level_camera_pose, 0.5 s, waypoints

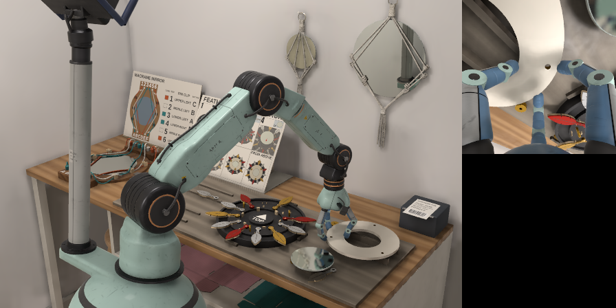R 292 896 1547, 2 100 -2, -94 3 35, 59, tips 0 -40 147, 32 18 146, -32 17 146. Base. Camera 950, -1 38 92, 100 2 0
R573724637502600498406503535059t500500500i500500500m500500500 B500500500

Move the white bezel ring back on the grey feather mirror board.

R573727637503600497406504534044t500509498i496493499m505494499
